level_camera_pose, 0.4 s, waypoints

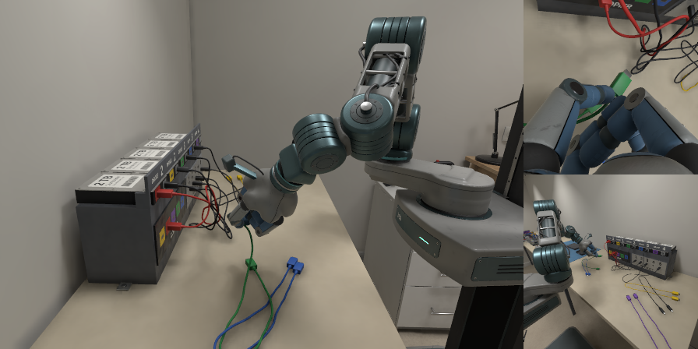R -28 314 608, -45 76 47, 74 2 68, 0, tips 0 -7 156, -23 0 95, 0 11 155, 16 0 125. Base. Camera 434, 1 33 95, 100 -3 0
R493578402455576547574502568000t500500500i500500500m500500500r500500500 B500500500

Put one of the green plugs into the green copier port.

R491572413438575522537504593000t500510494i499500503m500487492r504500495
